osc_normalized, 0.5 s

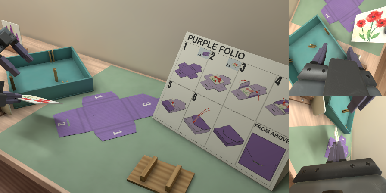R 191 -88 914, 64 55 -53, 40 35 85, 2. L 239 79 930, 51 -30 -81, -71 -67 -20, 64. Base. Camera 192 -906 1393, 38 75 -54, 89 -45 0

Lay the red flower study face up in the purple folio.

[0.000, 0.000, 0.000, 0.000, 0.000, 0.000, 0.92, 0.000, 0.000, 0.000, 0.000, 0.000, 0.000, -0.36, 0.089, -0.196, 0.127]
